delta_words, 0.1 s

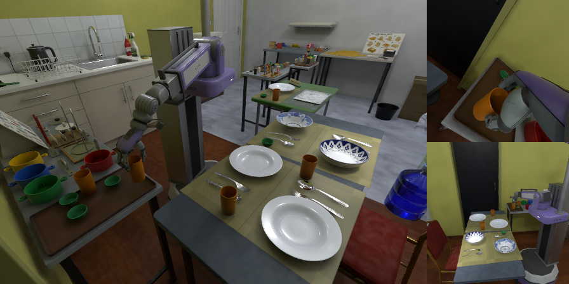R -316 489 638, 0 100 0, -66 0 -75, 50, tips 15 13 122, 24 78 123, 6 79 123, -8 29 70, -16 30 61. Base. Camera 609, -1 53 85, 100 3 0

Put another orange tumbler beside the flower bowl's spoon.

R up 11 tipaway 0 close 14t501520496i499489499m500489498r500499496l501500498 B500500500
